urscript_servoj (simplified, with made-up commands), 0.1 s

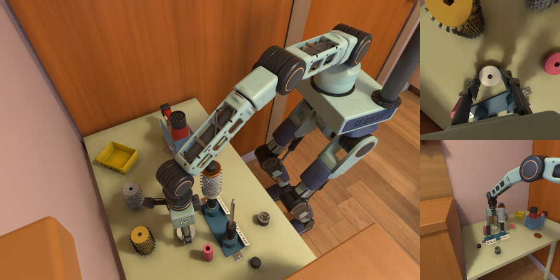R joints -23 72 -4 47 4 61 25, 657 252 790, 0 0 -100, -8 -100 0, 54. Torso joints 353. Camera 687 610 1606, -20 -62 -76, -94 33 -2
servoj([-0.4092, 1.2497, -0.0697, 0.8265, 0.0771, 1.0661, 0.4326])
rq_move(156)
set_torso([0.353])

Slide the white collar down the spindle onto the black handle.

servoj([-0.4095, 1.2367, -0.0699, 0.8333, 0.0768, 1.0720, 0.4326])
rq_move(172)
